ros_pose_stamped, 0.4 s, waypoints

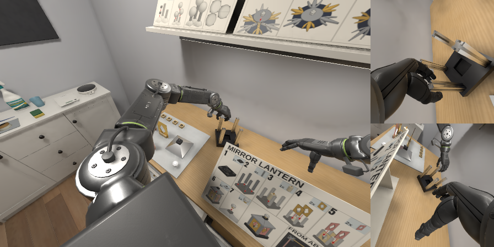R 579 0 241, 0 0 -100, 20 98 0, 81, tips 13 -10 103, 18 89 104, 3 90 105, -11 90 102, -24 88 86. L 642 376 141, 23 23 -95, -68 73 2, 31, tips 13 -17 104, 17 -61 106, 4 -61 105, -11 -61 103, -23 -63 92. Base. Head 52 44. Camera 107 66 654, 45 57 -69, 78 -62 0
right_pose: {position: {x: 0.5792, y: 0.0002, z: 0.2414}, orientation: {x: -0.102, y: -0.995, z: 0.002, w: 0.001}}
right_gripper: {position: 0.0806}
right_thumb: {thumb_x: 0.0126, thumb_y: -0.0104, thumb_z: 0.1033}
right_index: {index_x: 0.0177, index_y: 0.0890, index_z: 0.1043}
right_middle: {middle_x: 0.0033, middle_y: 0.0896, middle_z: 0.1053}
right_ring: {ring_x: -0.0105, ring_y: 0.0899, ring_z: 0.1022}
right_little: {little_x: -0.0236, little_y: 0.0879, little_z: 0.0857}
left_pose: {position: {x: 0.6424, y: 0.3757, z: 0.1409}, orientation: {x: -0.359, y: 0.919, z: 0.067, w: 0.149}}
left_gripper: {position: 0.0311}
left_thumb: {thumb_x: 0.0127, thumb_y: -0.0174, thumb_z: 0.1045}
left_index: {index_x: 0.0174, index_y: -0.0610, index_z: 0.1056}
left_middle: {middle_x: 0.0036, middle_y: -0.0612, middle_z: 0.1055}
left_ring: {ring_x: -0.0107, ring_y: -0.0611, ring_z: 0.1026}
left_little: {little_x: -0.0233, little_y: -0.0628, little_z: 0.0920}
base: {forward: 0.0000, left: 0.0000, turn_left: 0.000}
head: {pan: 0.900, tilt: 0.761}

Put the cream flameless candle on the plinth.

right_pose: {position: {x: 0.5790, y: 0.0001, z: 0.2414}, orientation: {x: -0.102, y: -0.995, z: 0.002, w: 0.001}}
right_thumb: {thumb_x: 0.0125, thumb_y: -0.0103, thumb_z: 0.1033}
left_pose: {position: {x: 0.6403, y: 0.3817, z: 0.1735}, orientation: {x: -0.367, y: 0.916, z: 0.068, w: 0.148}}
left_gripper: {position: 0.0316}
left_thumb: {thumb_x: 0.0126, thumb_y: -0.0164, thumb_z: 0.1045}
left_index: {index_x: 0.0174, index_y: -0.0618, index_z: 0.1055}
left_middle: {middle_x: 0.0036, middle_y: -0.0621, middle_z: 0.1055}
left_ring: {ring_x: -0.0106, ring_y: -0.0627, ring_z: 0.1026}
left_little: {little_x: -0.0232, little_y: -0.0645, little_z: 0.0920}
base: {forward: -0.0001, left: 0.0000, turn_left: 0.000}
